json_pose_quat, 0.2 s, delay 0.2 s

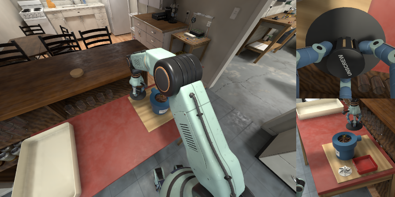R 567 212 181, 0 1 -100, -12 99 1, 42, tips 0 -29 146, 25 15 146, -25 14 146. Base. Camera 48 200 731, 62 -8 -78, -13 -99 0
{"arm": {"position": [0.567, 0.212, 0.181], "rotation": [0.000, -0.059, 0.998, 0.004], "gripper": 0.042, "thumb": [0.000, -0.029, 0.146], "index": [0.025, 0.015, 0.146], "middle": [-0.025, 0.014, 0.146]}, "base": [0.000, 0.000, 0.000]}

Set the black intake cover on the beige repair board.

{"arm": {"position": [0.569, 0.215, 0.086], "rotation": [0.000, -0.046, 0.999, 0.003], "gripper": 0.027, "thumb": [0.000, -0.004, 0.134], "index": [-0.006, -0.005, 0.127], "middle": [0.006, -0.003, 0.127]}}
